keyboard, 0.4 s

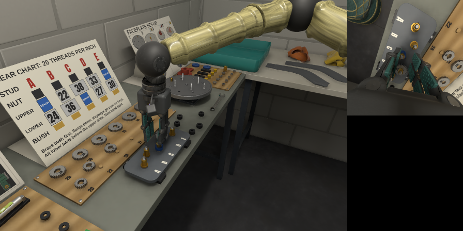R -48 432 579, 0 100 0, -95 0 33, 30. Camera 509, 1 53 85, 100 -1 0

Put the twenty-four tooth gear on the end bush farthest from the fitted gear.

> a77 r18 w9 q14 z19
